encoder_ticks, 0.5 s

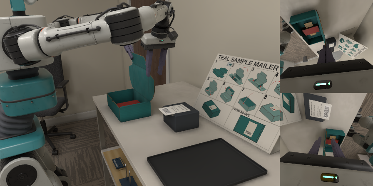R joints 102 47 -93 86 111 -84 -41, 519 -204 225, 3 31 -95, -99 16 3, 44. L joints 96 35 -88 79 123 -66 -63, 550 35 258, 4 -66 -75, 97 -16 19, 2. Torso joints 364. Base. Camera -4 -996 462, 47 82 -33, 86 -51 -5
3211,2588,988,3031,3310,1095,1578,44,3145,2443,1044,2952,3442,1299,1333,2,364,0,0,2048

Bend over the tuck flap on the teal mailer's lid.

3215,2587,989,3028,3312,1090,1578,44,3137,2589,1005,3231,3244,1564,1365,0,360,0,0,2048
